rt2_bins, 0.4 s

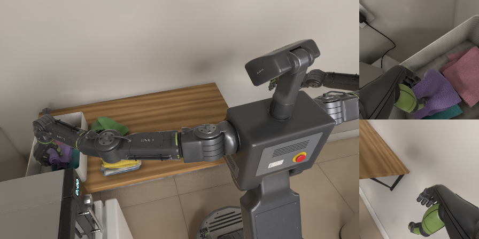R 418 -313 1001, 24 9 -97, 90 36 26, 53, tips 15 13 125, 21 80 125, 4 80 125, -12 81 121, -27 83 110. L 379 782 977, 9 -29 -95, -5 -96 29, 24, tips 15 -25 125, 21 -65 125, 4 -64 125, -13 -63 122, -28 -63 109. Base. Camera -444 442 1863, 68 -19 -71, -29 -95 -3

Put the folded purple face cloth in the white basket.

0 128 128 128 128 128 128 116 128 128 128 128 128 128 128 128 128 128 128 128 128 128 128 128 131 127 128 128 128 252 127 124 128 128 132 128 128 133 128 128 133 128 129 133 128 128 128 128
